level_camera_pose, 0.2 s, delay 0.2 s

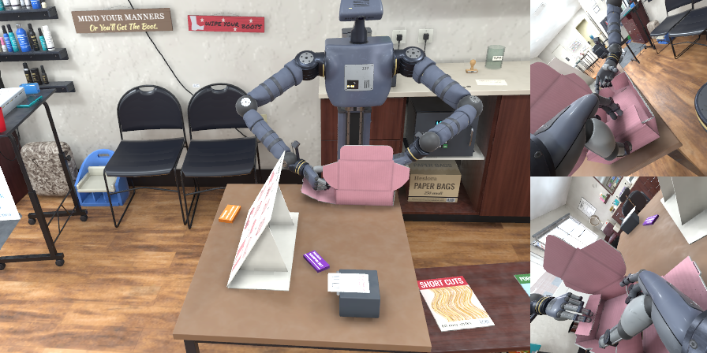R 219 950 1626, 99 7 -12, -13 18 -97, 69, tips 15 -12 123, 15 101 125, 6 43 74, -10 40 67, -21 39 60. L 410 963 1609, -19 98 2, 97 19 -14, 51, tips 15 -14 125, 24 -80 125, 6 -79 125, -10 -41 66, -21 -39 60. Base. Camera 1828, -3 49 87, 100 6 0
R555737656599507488487518403069t500500500i500500500m500500500r500500500l500500500 L602741652481598502597519486051t500500500i500500500m500500500r500500500l500500500 B500500500

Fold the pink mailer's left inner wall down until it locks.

R554739656599507488487520403068i496498500 L602741652481598502597519486049t501498499i500500501m500500501r500500499
